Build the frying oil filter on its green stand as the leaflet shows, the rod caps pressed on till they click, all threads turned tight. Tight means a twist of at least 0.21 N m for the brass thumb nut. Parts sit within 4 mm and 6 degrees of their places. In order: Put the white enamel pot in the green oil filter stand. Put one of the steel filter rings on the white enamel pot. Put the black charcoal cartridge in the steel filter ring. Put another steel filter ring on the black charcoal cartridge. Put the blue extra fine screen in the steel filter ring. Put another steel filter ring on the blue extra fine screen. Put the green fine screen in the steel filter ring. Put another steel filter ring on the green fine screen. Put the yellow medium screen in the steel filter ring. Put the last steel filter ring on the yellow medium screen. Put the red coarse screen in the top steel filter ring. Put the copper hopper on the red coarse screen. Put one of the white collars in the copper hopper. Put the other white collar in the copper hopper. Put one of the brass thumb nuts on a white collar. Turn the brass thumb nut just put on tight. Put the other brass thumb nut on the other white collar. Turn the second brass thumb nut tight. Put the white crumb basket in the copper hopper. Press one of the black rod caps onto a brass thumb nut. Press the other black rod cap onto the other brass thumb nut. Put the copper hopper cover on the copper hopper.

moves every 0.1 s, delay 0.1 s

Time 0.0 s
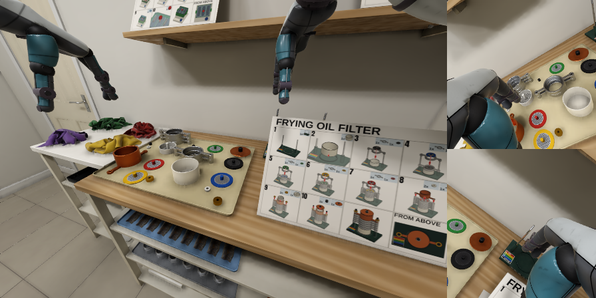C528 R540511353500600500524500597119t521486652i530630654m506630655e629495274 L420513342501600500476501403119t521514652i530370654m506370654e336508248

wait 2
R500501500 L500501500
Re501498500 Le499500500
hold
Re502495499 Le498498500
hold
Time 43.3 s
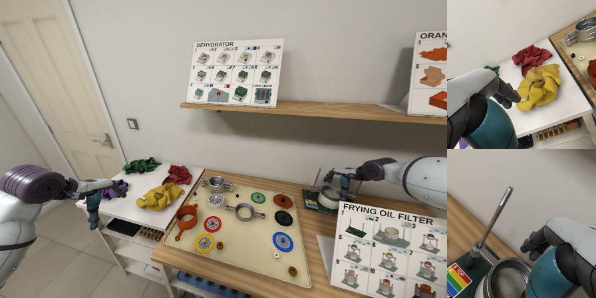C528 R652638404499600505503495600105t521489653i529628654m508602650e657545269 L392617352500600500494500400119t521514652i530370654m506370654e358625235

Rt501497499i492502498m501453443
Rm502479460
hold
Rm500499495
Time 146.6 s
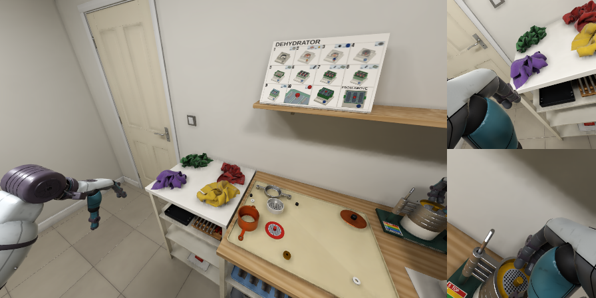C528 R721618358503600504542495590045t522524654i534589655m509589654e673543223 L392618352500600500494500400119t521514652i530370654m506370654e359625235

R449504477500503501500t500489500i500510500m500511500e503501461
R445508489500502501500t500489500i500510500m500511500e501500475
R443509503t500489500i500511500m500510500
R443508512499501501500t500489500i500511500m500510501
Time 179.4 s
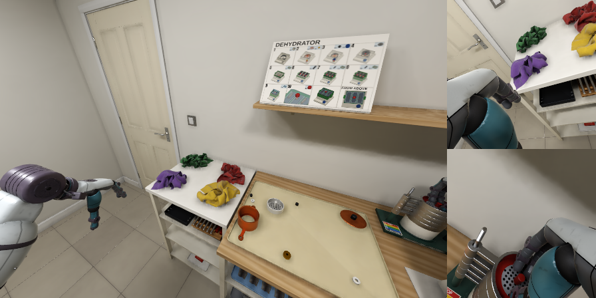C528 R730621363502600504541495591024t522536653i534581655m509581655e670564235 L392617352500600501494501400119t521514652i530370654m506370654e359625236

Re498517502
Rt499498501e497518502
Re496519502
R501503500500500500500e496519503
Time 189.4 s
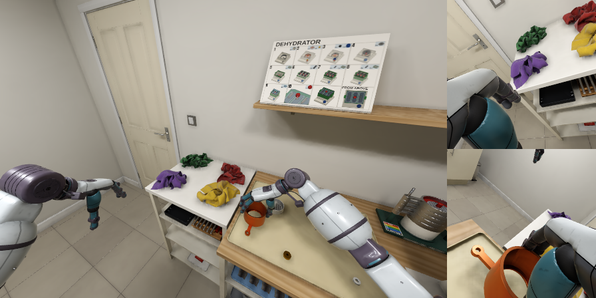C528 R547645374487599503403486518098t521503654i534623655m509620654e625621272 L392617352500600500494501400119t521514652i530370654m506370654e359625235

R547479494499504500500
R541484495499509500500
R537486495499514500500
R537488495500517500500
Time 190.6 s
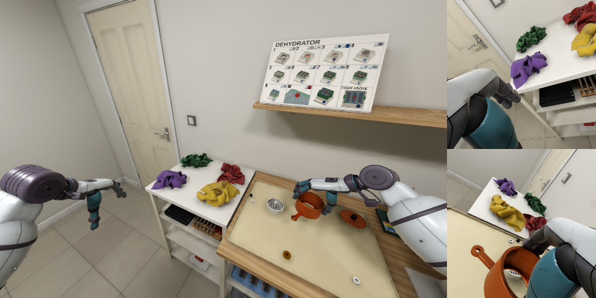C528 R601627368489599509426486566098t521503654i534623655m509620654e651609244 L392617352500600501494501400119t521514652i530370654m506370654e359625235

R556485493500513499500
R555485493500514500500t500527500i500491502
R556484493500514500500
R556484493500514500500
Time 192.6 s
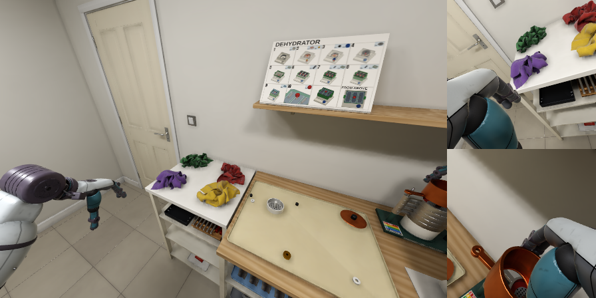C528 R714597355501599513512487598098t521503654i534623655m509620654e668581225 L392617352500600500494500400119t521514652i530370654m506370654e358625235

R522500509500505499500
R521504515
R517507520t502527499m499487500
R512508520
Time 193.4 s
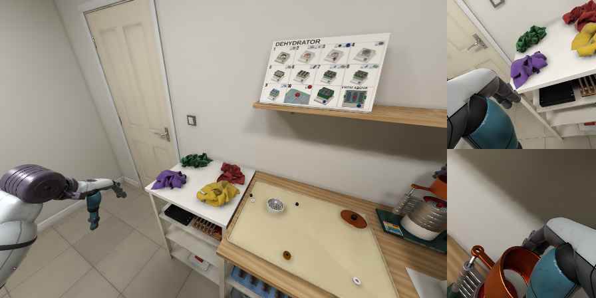C528 R729599363503599513520487597098t521503654i534623655m509620654e665580240 L392617352500600500494500400119t521514652i530370654m506370654e358625235

hold
R500500500500500499500
hold
R500499500
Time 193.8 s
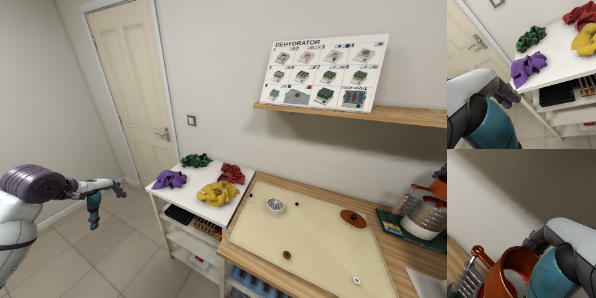C528 R729599363504599513520487597098t521503654i534623655m509620654e665580240 L392617352500600500494500400119t521514652i530370654m506370654e358625235

R500499500
R501501500501500501500
R501502501
hold
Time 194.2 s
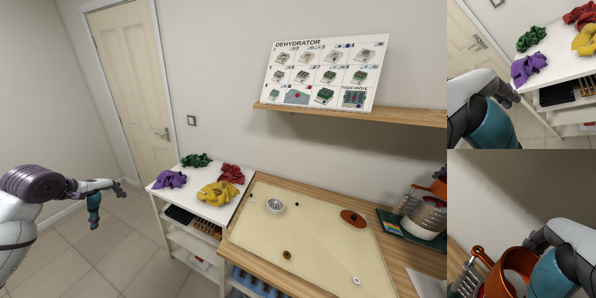C528 R729599363503599514520486597098t521503654i534623655m509620654e665580240 L392617352500600500494500400119t521514652i530370654m506370654e358625235

hold
hold
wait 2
R499499499
R499499499499500500500t501527499i499492501
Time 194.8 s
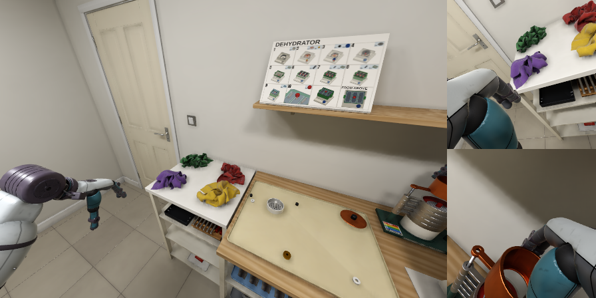C528 R729599363503599514520486597098t521503654i534623655m509620654e665580240 L392617352500600500494500400119t521514652i530370654m506370654e358625235

hold
hold
hold
R500499500
hold
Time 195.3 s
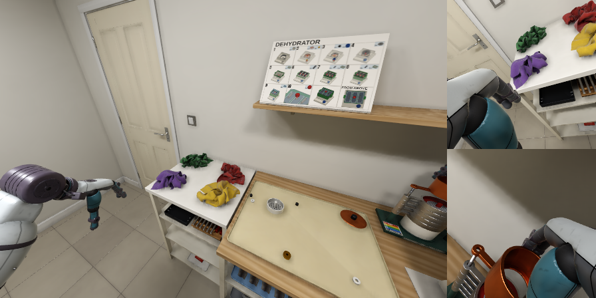C528 R729599363503599513520487597098t522504654i533623654m508620654e665580241 L392617352500600500494500400119t521514652i530370654m506370654e358625235

hold
R499502500500499499500
R499505500t500526499i500492502m501486500
R499507499
R500506499
hold
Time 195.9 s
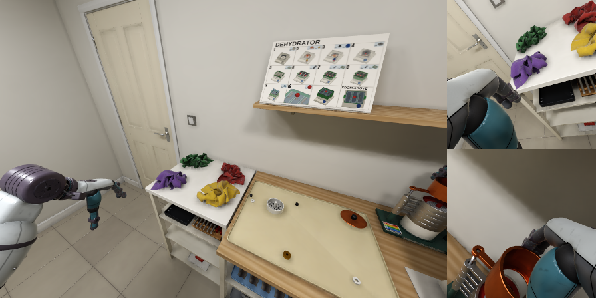C528 R729601363504599513519487597098t522504654i534623655m509620654e665581240 L392617352500600500494500400119t521514652i530370654m506370654e358625235

hold
R500499500
hold
hold
R500504500
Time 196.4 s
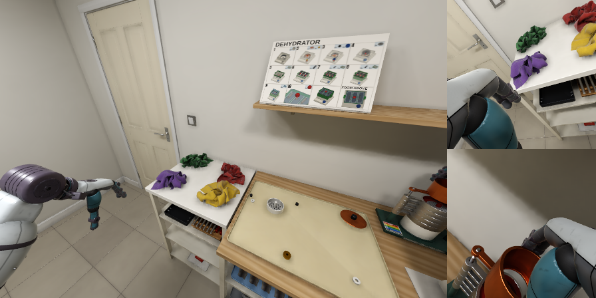C528 R729602363504599513520487597098t522504654i534623655m509620655e665581240 L392617352500600500494500400119t521514652i530370654m506370654e358625235

R500509500e501501496
R500516500
R500518500
R499517500
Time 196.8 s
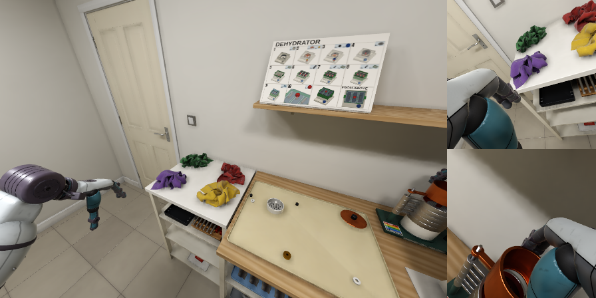C528 R729606363504599513520487597098t522504654i534623655m509620655e665582239 L392617351500600500494500400119t521514652i530370654m506370654e358625235

R500514500
R500507500
hold
hold
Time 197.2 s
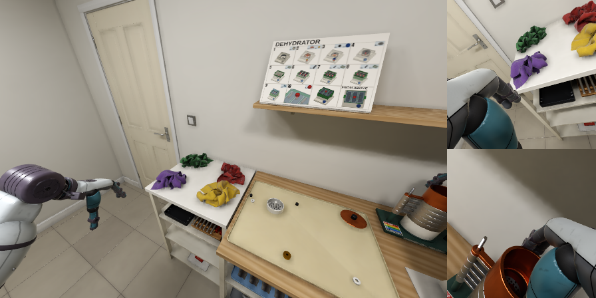C528 R729611363504599513520486597098t522504654i534623655m509620655e664584238 L392617352500600501494501400119t521514652i530370654m506370654e358625235

hold
R500500500
Rt499520500i500495501m500489500
Rt500507500i500498500m500496500
Rt500499500i500501500m500501500
hold
Rm500501500
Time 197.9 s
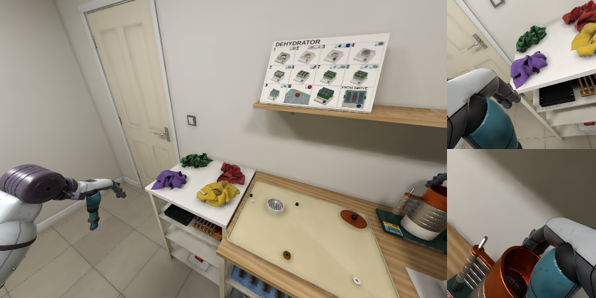C528 R729611363504599513520486597102t522501653i534625654m509622654e664584238 L392617351500600500494500400119t521514652i530370654m506370654e358625235

Rt500500501i500500501m500501500
Rt500498500i500501500m500503500
Rt500492500i499500500m500506500
Rt500489499i499503499m500505500
Rt500492499i499504499m500502500
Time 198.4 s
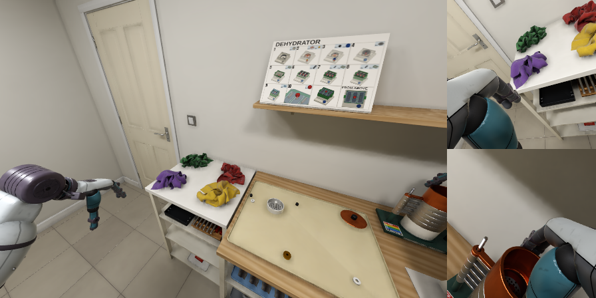C528 R729611363504599513519487597108t522498654i534627654m509625654e664584238 L392617351500600500494500400119t521514652i530370654m506370654e358625235

Rt500498499m500499500
Rm500498500
Ri500499501
Rt500499500i500498501
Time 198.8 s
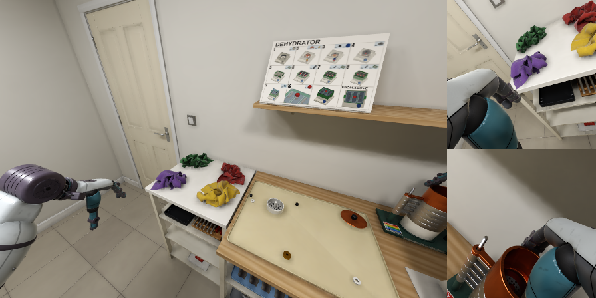C528 R729611363504599513519487597118t522491653i533631653m509627654e664584238 L392617351500600500494500400119t521514652i530370654m506370654e358625235

hold
Ri501497501
R500495500
R500487500
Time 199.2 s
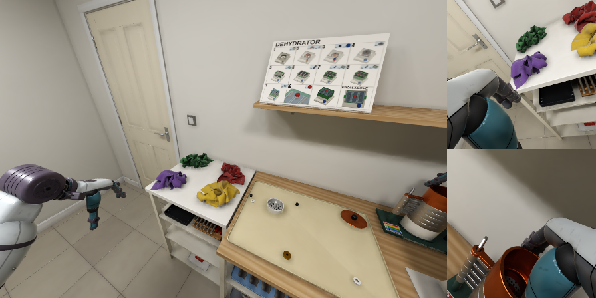C528 R729611363504599513519487597118t522490653i533629654m509626654e664584238 L392617351500600500494500400119t521514652i530370654m506370654e358625235

R499478498
R497474495500500499500
R493476486
R488480476i500498500
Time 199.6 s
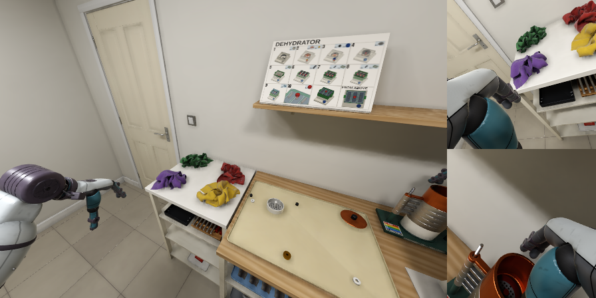C528 R729604362504599513519487597117t522490653i534628654m509626654e665582237 L392617351500600500494500400119t521514652i530370654m506370654e358625235

R487484471
R488487475
R491492484
hold
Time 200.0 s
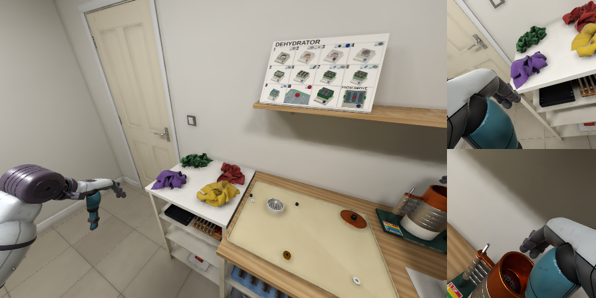C528 R724597353505599513519486597116t522490653i534626654m509626654e668580225 L392617352500600501494501400119t521514652i530370654m506370654e358625236

hold
R500501501
hold
hold
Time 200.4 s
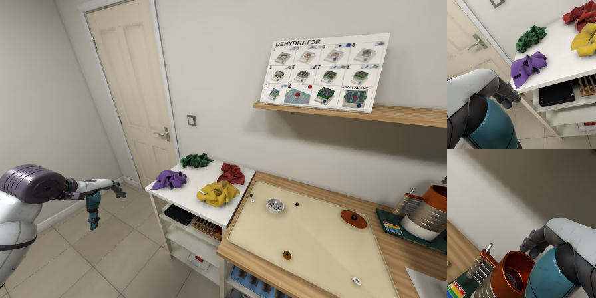C528 R723596351505599513519487597116t522490653i534626654m509626654e669579222 L392617351500600500494500400119t521514652i530370654m506370654e358625235

Ri498501500m499492500
Rt500499500i494502500m498470493
Rt500497499i492503499m498442470
Rt500497499i492502499m500441446
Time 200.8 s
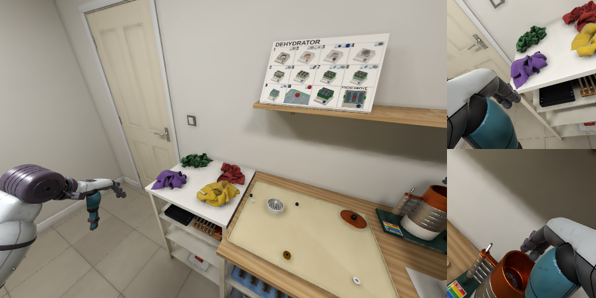C528 R723596351505599513519487597110t522489653i531627654m508613653e669579222 L392617352500600501494501400119t521514652i530370654m506370654e358625235

Ri493501499m501465454
hold
Rt500499500m501497491
Rm501499494
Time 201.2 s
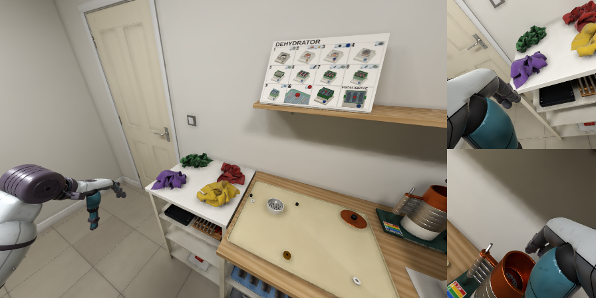C528 R723596351505599513519487597085t521487652i522629653m508555599e669579222 L392617351500600500494500400119t521514652i530370654m506370654e358625235

R500498500t500507502i500498501
R495490497t500511502i500495502
R488481493t500512501i500493502
R473478484499501501500t500510500i500491501
